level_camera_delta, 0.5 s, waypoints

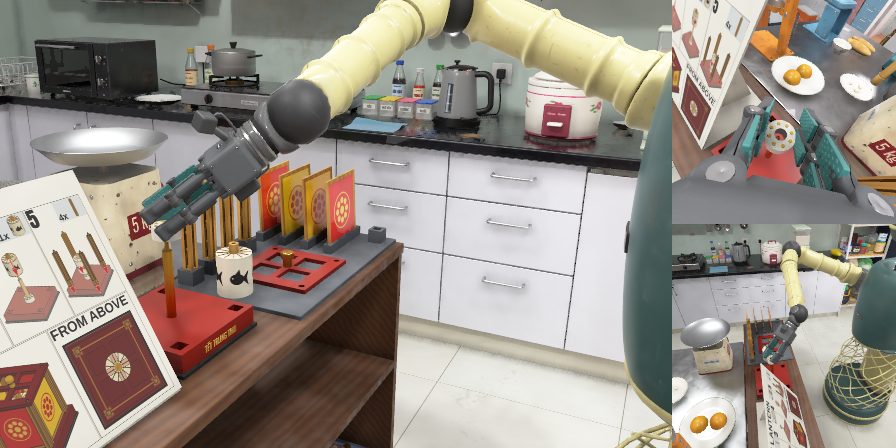R -232 282 884, -79 59 -15, -19 0 98, 36. Base. Camera 468, 0 31 95, 100 -1 0

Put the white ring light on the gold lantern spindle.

R499551500500500500490 B500500500
